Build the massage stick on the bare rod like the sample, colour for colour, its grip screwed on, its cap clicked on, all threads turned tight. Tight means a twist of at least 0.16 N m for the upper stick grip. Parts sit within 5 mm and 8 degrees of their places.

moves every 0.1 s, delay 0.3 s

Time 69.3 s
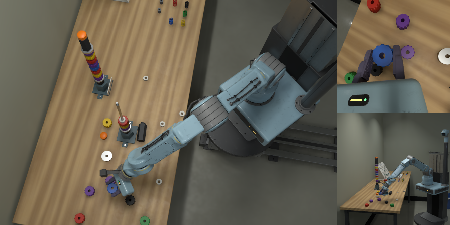C570 R449847309433567467455500590040e541760351

R521459534500505500500e527461521
R519460535501505500500
R518459535501505500500
R517459536500506500500
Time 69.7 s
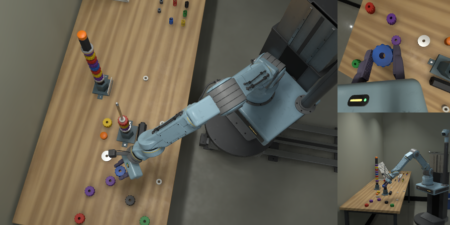C570 R458830323431567471462500593040e552742360

R516460536500506500500
R514460538500505499500
R512460538500505499500
R510460539501505500500
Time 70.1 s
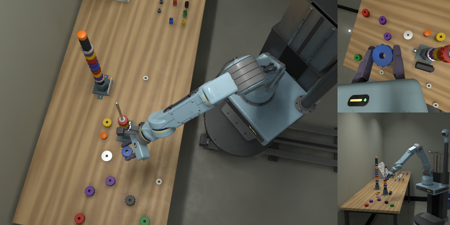C570 R465812339429566477469500595040e564728371

R508461538501504500500
R504461539500504500500
R498462539500503500500
R493464534500502500500
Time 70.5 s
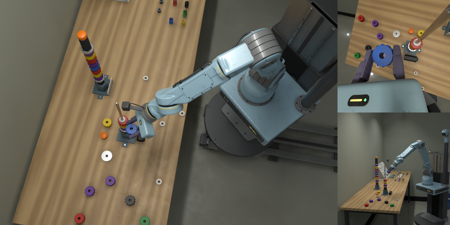C570 R469795355428567482476500597040e573718388

R491471526500502500500
R492481515
R495491505
hold
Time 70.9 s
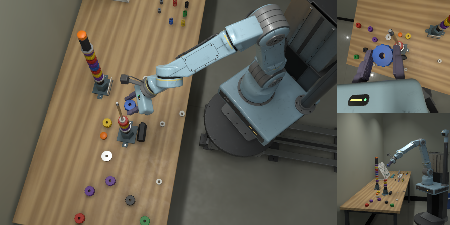C570 R467780370427567485480500598040e577715401

hold
hold
R492500499
R484501498e484504501
R478503497e478506502
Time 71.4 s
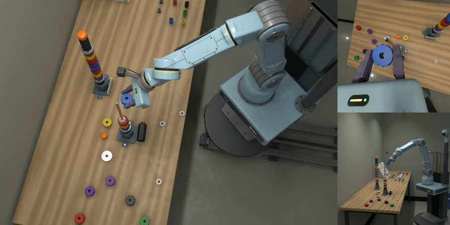C570 R466778371427567485480500598040e577715402

R478504497e478507502
R486507497e484506501
R494510499e492503500
R500511500e496502499
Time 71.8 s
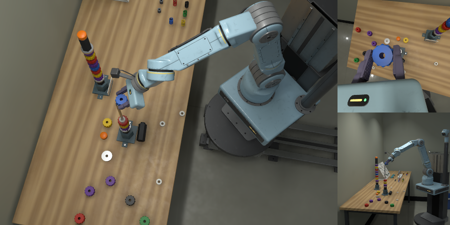C570 R459778370427567485480500598040e569717403

R501514500e496502498
R500520500e494503495
R500528500e491505491
R500540500
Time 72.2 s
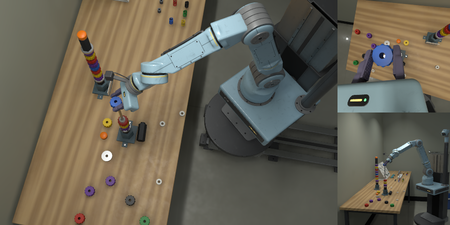C570 R456783370427567485480500598040e566718402

R500548500
R500553500500501500500
R500551500
R500542500
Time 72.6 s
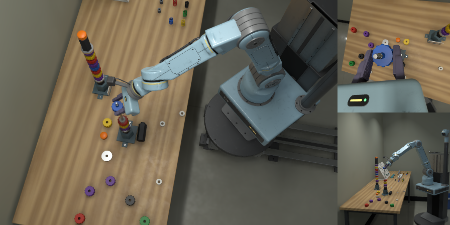C570 R457797370427567485480500598040e561721396

R500532501
R500522501
R500514500
R500507500
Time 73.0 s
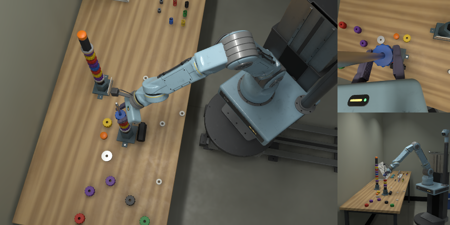C570 R457817370427567486481500598040e554728382

hold
hold
R500500502500500500510
R501500503
